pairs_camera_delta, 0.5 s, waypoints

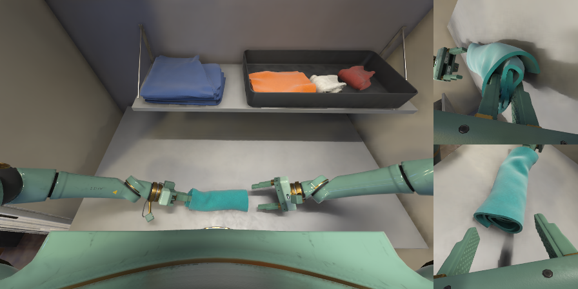R 158 199 599, -88 25 40, -31 -95 -9, 74. L -103 209 616, 87 28 41, -42 -2 91, 16. Base. Head 0 56. Camera 675, 0 -56 -83

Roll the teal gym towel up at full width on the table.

R: position x=-10 y=+3 z=+4 rotation rx=-16.2 ry=+4.6 rz=+7.5 grip=+18 | L: position x=+0 y=+0 z=+0 rotation rx=-0.2 ry=+0.0 rz=-0.1 grip=-5 | head pan=+0.1 tilt=+0.0
